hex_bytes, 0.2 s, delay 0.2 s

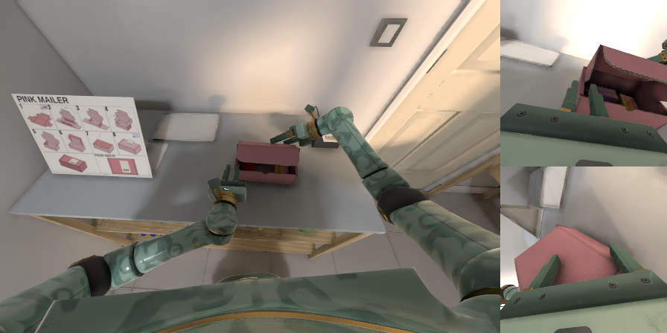R 120 479 466, -74 64 19, 64 60 48, 92. L -60 474 331, 8 16 98, 100 -4 -8, 21. Base. Camera 1357, 0 81 58, 100 0 0

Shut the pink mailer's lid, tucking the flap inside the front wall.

7F98057FD8008008002A29C37AD7188045F282EAE0800800800
